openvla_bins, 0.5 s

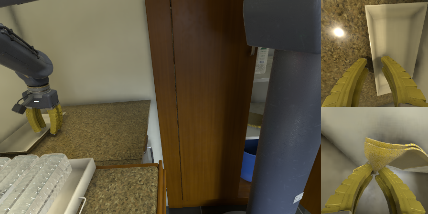R 662 37 1061, 14 27 95, -99 4 13, 6. L -417 83 689, -8 89 45, -100 -8 -1, 36. Camera 639, -9 -89 -45

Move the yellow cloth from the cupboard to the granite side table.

91 148 58 80 93 103 13 177 93 120 150 171 132 95
